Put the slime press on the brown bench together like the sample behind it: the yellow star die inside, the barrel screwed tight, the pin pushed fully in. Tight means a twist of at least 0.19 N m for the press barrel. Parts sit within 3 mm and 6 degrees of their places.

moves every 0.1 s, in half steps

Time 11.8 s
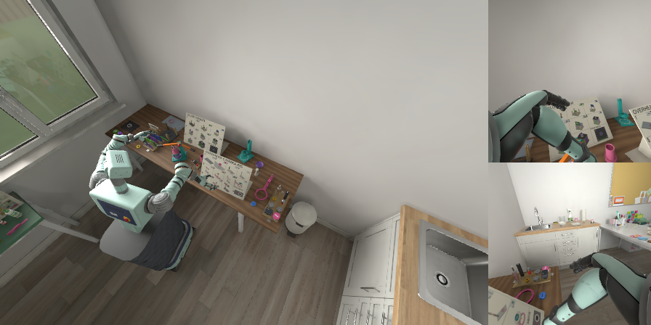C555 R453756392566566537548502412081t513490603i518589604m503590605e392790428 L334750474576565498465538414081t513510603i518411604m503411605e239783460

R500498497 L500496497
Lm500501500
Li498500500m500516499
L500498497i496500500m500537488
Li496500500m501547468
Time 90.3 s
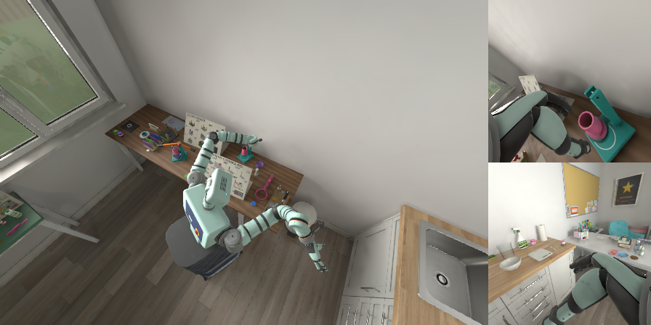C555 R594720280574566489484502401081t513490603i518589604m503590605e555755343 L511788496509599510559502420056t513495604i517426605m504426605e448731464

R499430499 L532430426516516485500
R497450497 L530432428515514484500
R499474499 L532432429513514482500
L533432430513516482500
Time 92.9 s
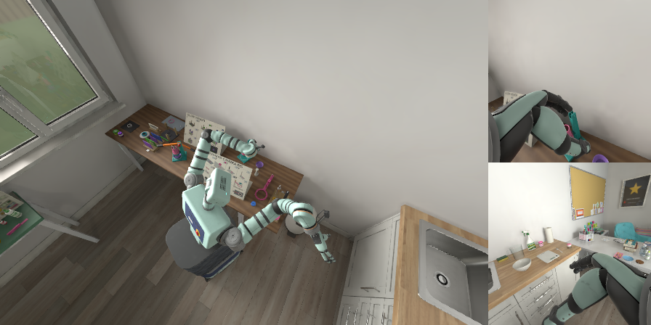C555 R598709290575566495491502400081t513490603i518589604m503590605e554744348 L525749463548582531540511409056t513495604i517426605m504426605e442713451

B499491558
B499490566
B498489570
B498488573
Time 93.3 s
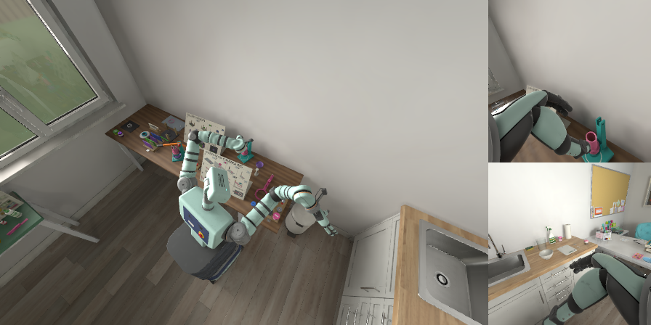C555 R606709319575566509511502401081t513490603i518589604m503590605e551744367 L500749474541582540557511418056t513495604i517426605m504426605e422713446

B499488574
B499489572
B498489568
B499490561
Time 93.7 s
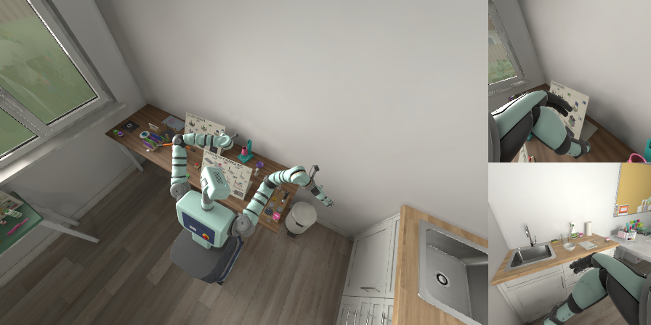C555 R608709353571566526533502405081t513490603i518589604m503590605e544744388 L470749481532582548573511433056t513495604i517426605m504426605e400713436

B499492552
B499494542
L497498497 B499495530
B499497517
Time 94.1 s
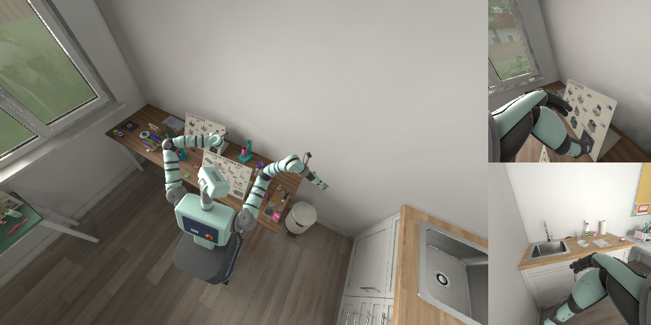C555 R605708373567566535545502411081t513490603i518589604m503590605e537744399 L452749481525582552582511443056t513495604i517426605m504426605e388713427

hold
B500500501
B500500502
B500499504
